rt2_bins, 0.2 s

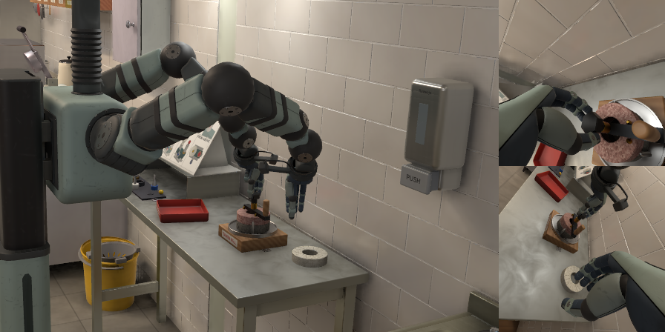R 447 -257 924, -1 1 -100, 50 87 0, 30, tips 12 18 104, 18 61 105, 3 61 105, -10 62 102. L 501 15 883, -1 1 -100, -70 -72 0, 24, tips 10 -19 104, 22 -57 105, 7 -55 105, -9 -36 47. Base. Camera -335 -1463 1394, 47 85 -25, 88 -47 5

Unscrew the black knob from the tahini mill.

0 128 128 128 128 128 128 160 128 128 128 128 128 128 128 128 128 128 128 128 128 128 128 128 128 128 181 128 130 127 128 126 128 128 126 128 128 128 128 128 128 128
